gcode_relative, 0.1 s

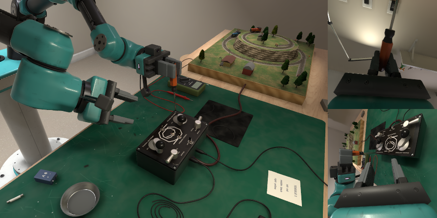R 927 -160 149, 56 66 -50, 25 -71 -66, 44. L 963 5 198, 99 -16 6, 16 99 -1, 17. Camera 1196 -489 465, -37 71 -60, 87 49 4

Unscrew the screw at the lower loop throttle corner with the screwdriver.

T2 G91 G1 X0.4 Y0.6 Z-1.0 A-1.3 B0.0 C5.4 S0.0
